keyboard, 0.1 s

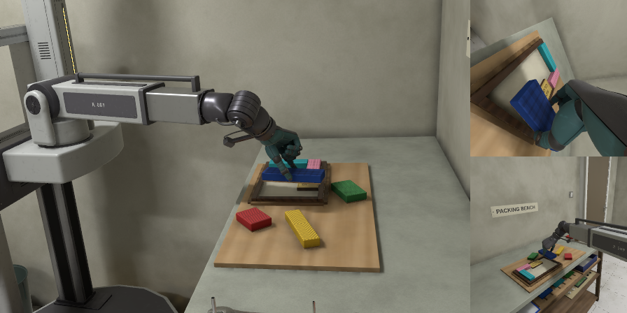R 108 484 1273, 42 88 -22, 35 7 94, 28, tips 15 12 122, 15 78 123, 7 32 70, -8 28 64, -17 31 56. Base. Camera 575, -3 32 95, 100 8 0

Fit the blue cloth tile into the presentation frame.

> a4 f5 w5 q2 x15
